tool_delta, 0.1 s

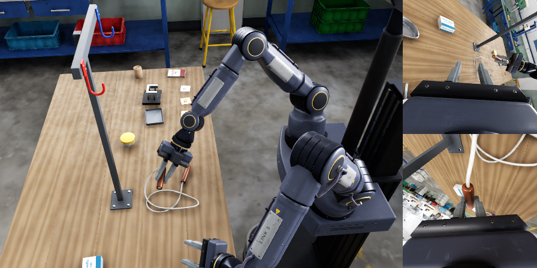R -138 965 789, -48 72 -50, 85 52 -5, 20. L -38 913 487, -66 50 56, 15 -64 75, 41. Base. Camera 1953, 0 69 72, 100 0 0

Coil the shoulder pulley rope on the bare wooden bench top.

R502520504501504519480 L500500500 B500500500
